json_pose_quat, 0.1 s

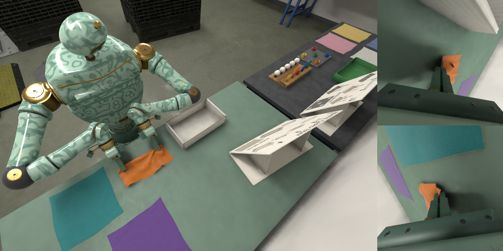R 440 -132 21, 64 -1 -77, -77 0 -64, 3. L 446 56 21, 64 0 -76, 76 0 64, 3. Base. Camera 871 -67 818, -45 35 -82, 61 79 0
{"right": {"position": [0.440, -0.132, 0.021], "rotation": [0.238, -0.663, 0.668, -0.240], "gripper": 0.003}, "left": {"position": [0.446, 0.056, 0.021], "rotation": [0.242, 0.665, 0.664, 0.243], "gripper": 0.003}, "base": [0.000, 0.000, 0.000]}

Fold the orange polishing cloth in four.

{"right": {"position": [0.440, -0.133, 0.021], "rotation": [0.236, -0.663, 0.668, -0.241], "gripper": 0.014}, "left": {"position": [0.447, 0.057, 0.021], "gripper": 0.014}}
